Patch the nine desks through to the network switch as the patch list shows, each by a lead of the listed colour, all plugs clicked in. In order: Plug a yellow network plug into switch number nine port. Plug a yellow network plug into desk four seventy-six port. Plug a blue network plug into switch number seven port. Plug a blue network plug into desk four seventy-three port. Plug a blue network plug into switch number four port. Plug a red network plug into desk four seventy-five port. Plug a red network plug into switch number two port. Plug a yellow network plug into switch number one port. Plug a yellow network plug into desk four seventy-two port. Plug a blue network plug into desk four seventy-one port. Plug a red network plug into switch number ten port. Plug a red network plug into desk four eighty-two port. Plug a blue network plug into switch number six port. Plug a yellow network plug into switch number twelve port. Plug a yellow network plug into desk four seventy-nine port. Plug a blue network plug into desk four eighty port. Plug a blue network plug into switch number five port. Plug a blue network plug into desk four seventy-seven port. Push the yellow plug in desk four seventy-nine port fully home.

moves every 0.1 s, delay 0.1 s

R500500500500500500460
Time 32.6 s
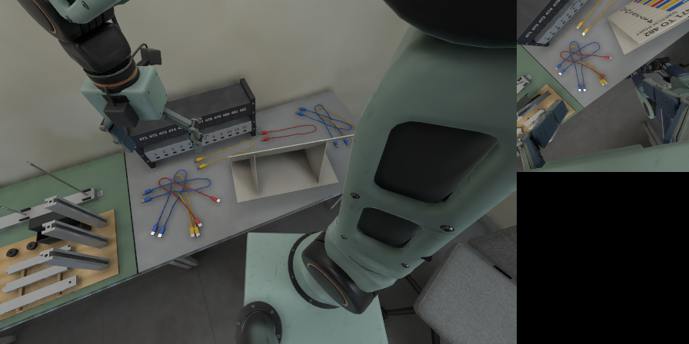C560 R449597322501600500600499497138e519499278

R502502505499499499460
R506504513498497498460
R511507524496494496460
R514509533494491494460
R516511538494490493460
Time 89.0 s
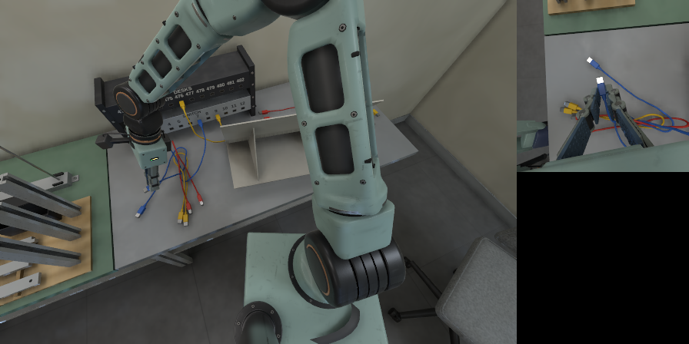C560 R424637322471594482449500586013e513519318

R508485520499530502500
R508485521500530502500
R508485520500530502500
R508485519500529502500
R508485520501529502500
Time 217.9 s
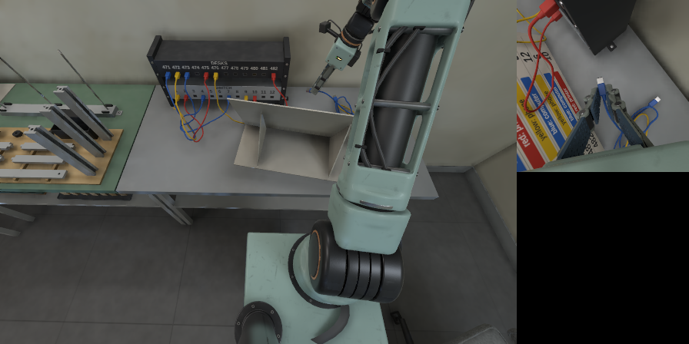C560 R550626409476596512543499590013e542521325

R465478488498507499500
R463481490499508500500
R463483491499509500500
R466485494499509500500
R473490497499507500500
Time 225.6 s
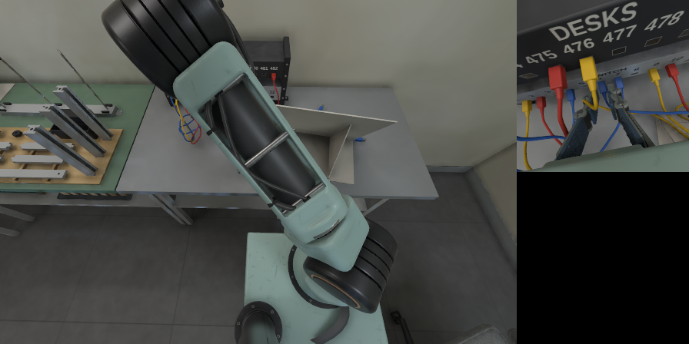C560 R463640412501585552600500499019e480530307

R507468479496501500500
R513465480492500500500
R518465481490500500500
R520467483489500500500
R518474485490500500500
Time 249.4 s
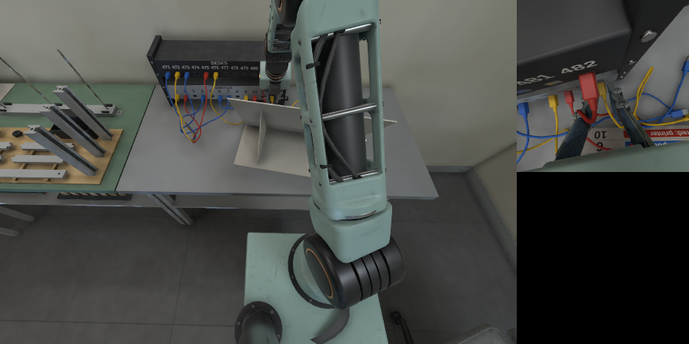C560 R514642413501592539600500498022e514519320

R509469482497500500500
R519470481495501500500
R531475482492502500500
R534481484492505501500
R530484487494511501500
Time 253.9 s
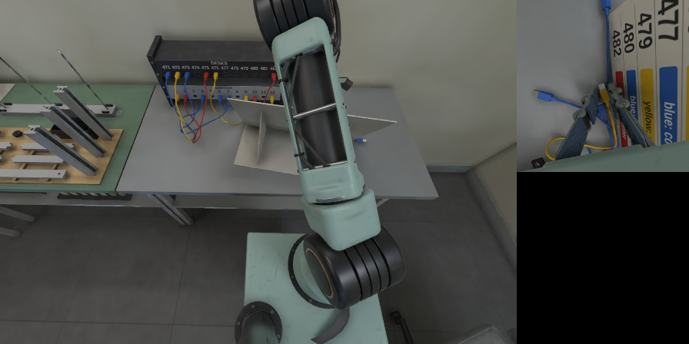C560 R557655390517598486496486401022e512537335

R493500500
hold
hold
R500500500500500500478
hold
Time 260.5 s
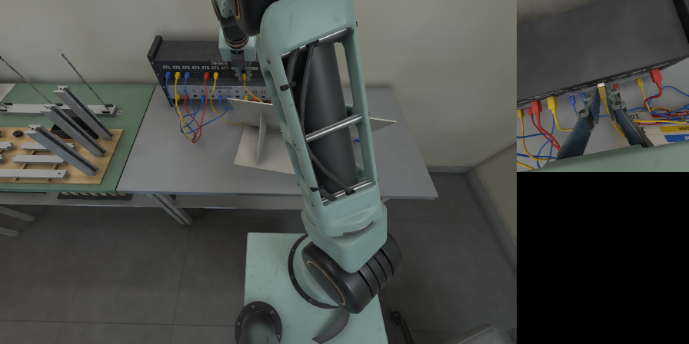C560 R488618415504591542600497497013e503516309

R500498513
R500498515504500500500
R500498516
R500498518505499501500
R500502502500500500500
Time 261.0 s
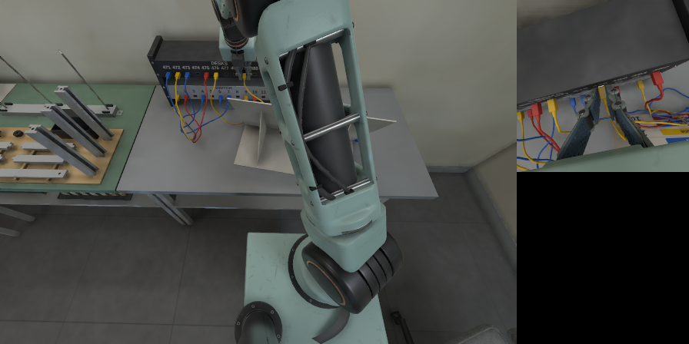C560 R488619416504590543600497497013e503516310

hold
hold
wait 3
R500501501
hold
hold
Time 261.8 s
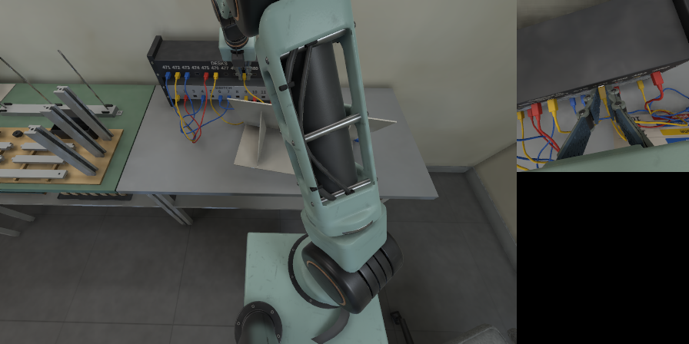C560 R488619415504590543600497497013e503516309

hold
R500500500
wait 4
R500500500500500500510
R500500500500500500509
hold
hold
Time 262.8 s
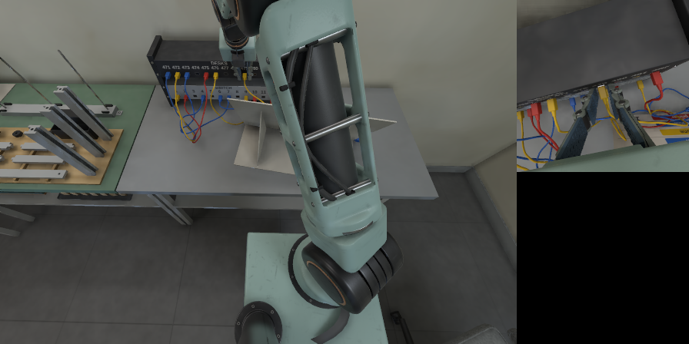C560 R488619415504590543600497497022e503516309

R499496498
R499489494
R500481488499501500500
R500475484
R500480484
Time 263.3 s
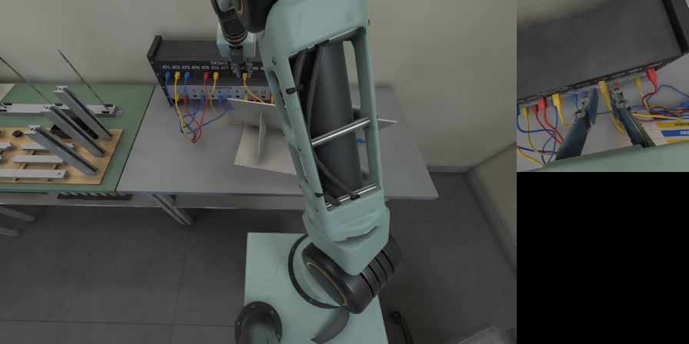C560 R488613412504590543600497496022e504513306

R500495486499499501500
R503509492498501502500
R508518496497503502500
R517515499496507501500
R529503502495512501500
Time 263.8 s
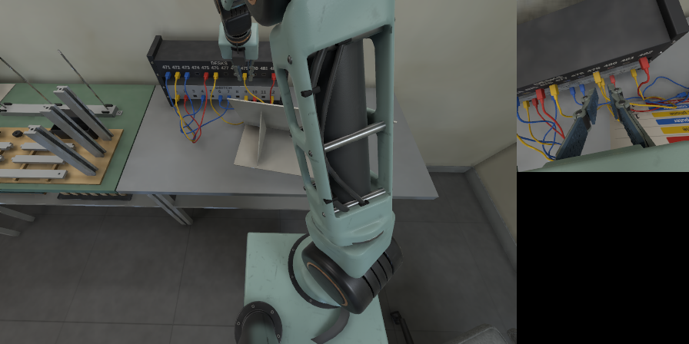C560 R490614406503592540600499493022e507510302

R537492503494515502500
R541488503494516502500
R541489503494517501500
R542491502494517501500
R542495500494517502500
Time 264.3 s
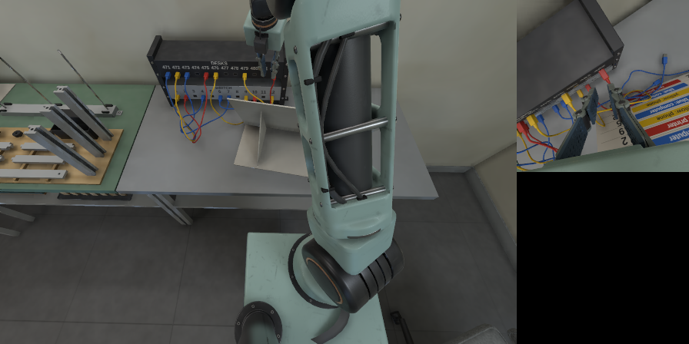C560 R511610408510596527594500465022e510511306

R542499499495518503500
R542501499495518503500
R542503498495517503500
R542504497495518504500
R541505496495518504500
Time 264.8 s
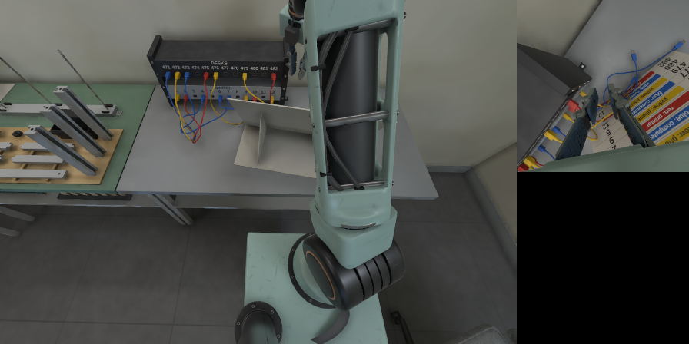C560 R534610407511598514577500436022e516514313

R539505496496516503500
R535505497497514503500
R526504497498511503500
R517502498499507502500
R508501499499504501500
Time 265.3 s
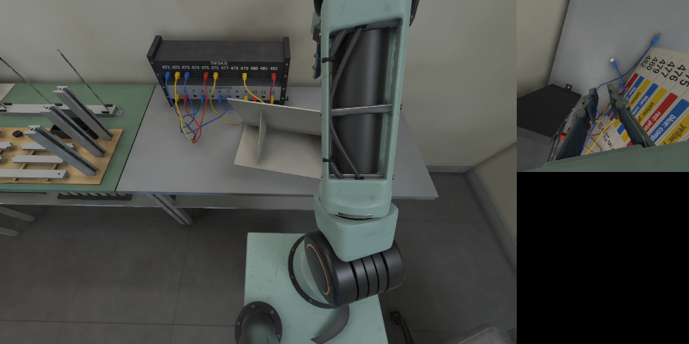C560 R552612405507600505557500418022e523518320

hold
R501500500
hold
hold
R503509499501497499500
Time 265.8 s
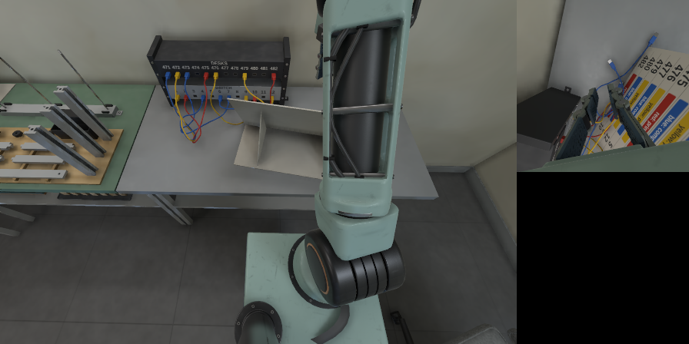C560 R554612405507600504555500417022e524518321

R506519497502495497500
R509529495503492496500
R511537494504489496500
R514542492504488495500e499502502
R515541492504488495500e500503503
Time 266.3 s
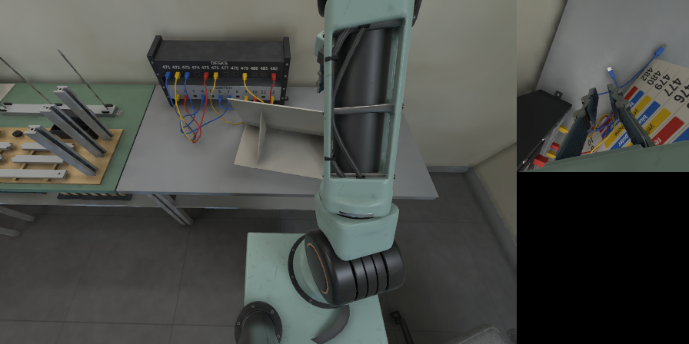C560 R558627403512599510567500425022e524518321

R513537493504489496500
R512531494504491497500
R508522495503493498500
R504512497502496498500
R502505499501498499500
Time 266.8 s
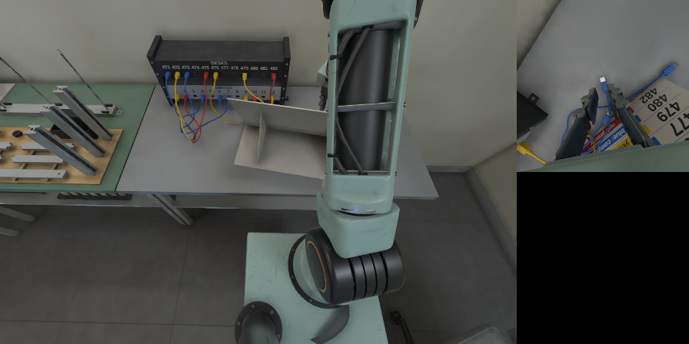C560 R564643399515597519578500438022e526520323

hold
hold
hold
R499511499
R499522499
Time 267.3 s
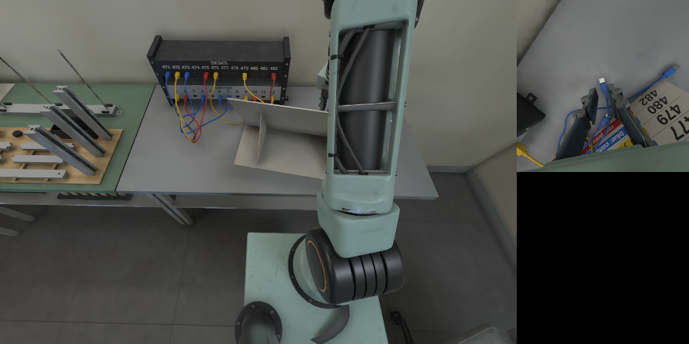C560 R564644399516597520579500439022e527520323

R499525499
R500520500
R500515500
R499511500
R499506500
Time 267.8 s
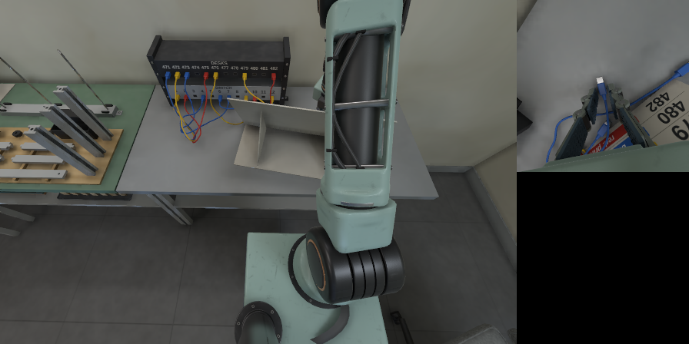C560 R564655399515597519579500439022e527525329

R500502500500501500500
hold
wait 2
R500500500500500500478
hold
hold
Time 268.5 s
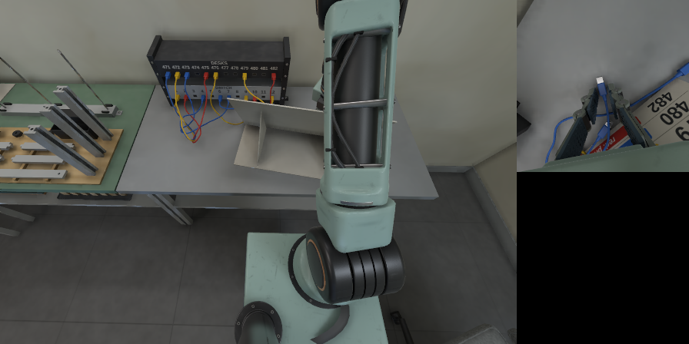C560 R564656399516597519578500438022e527526329

hold
hold
hold
hold
hold
R500490500
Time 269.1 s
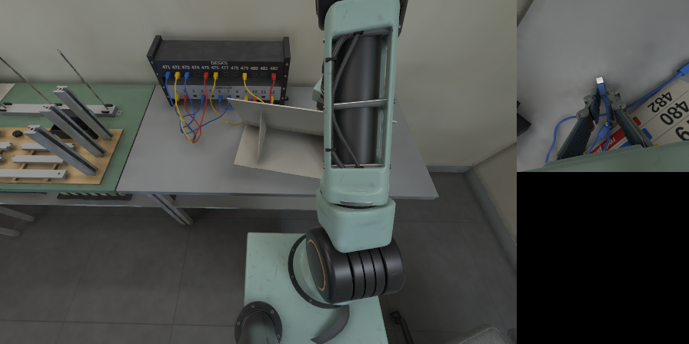C560 R564656399516597519578500438013e527526329

R498479500500499500500
R493470501
R487467503500498500500
R481465505501497499500
R476465505501496499500
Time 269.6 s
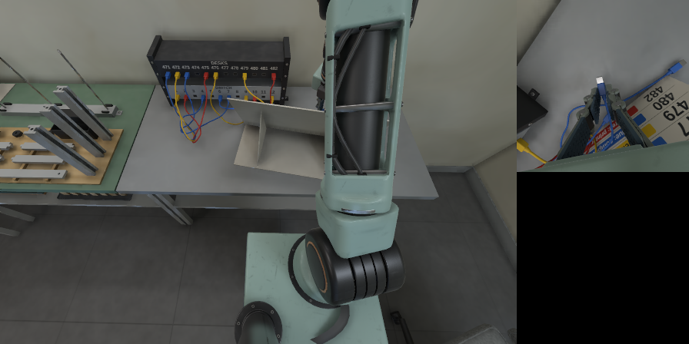C560 R560643400515597520580500440013e525520323

R472466505501496499500
R471468504501494499500
R469470502501493499500
R468472501501492500500
R470476500501491500500
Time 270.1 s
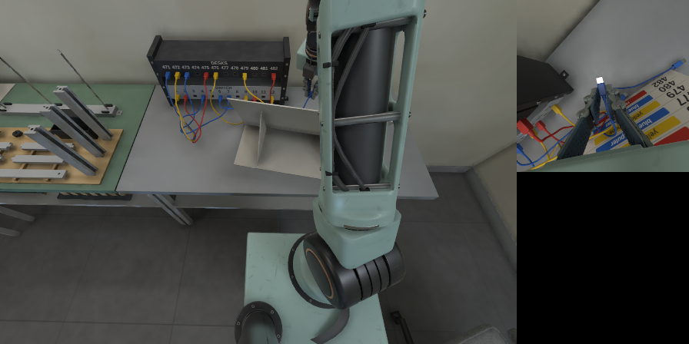C560 R544625402515596524586500449013e519513312

R473479499501491499500
R478485500501494499500
R484490500501495500500
R483490500501494500500
R479488499501493500500
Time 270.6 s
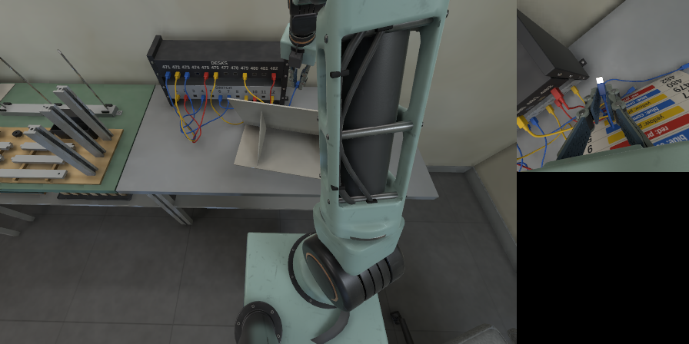C560 R532616401512595528592500461013e518509304

R471486500502491500500
R465487501502489500500
R460493503502488499500
R457500505502487499500
R458509507502488500500
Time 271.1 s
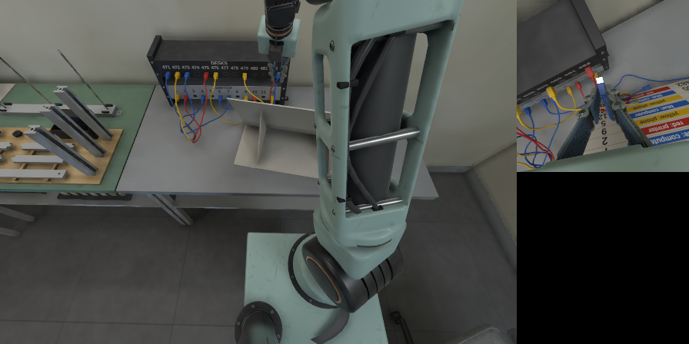C560 R514610402507594533598499480013e516507300

R462515509502489500500
R470516510502491500500
R480513509501494501500
R489510509501496501500
R496508509
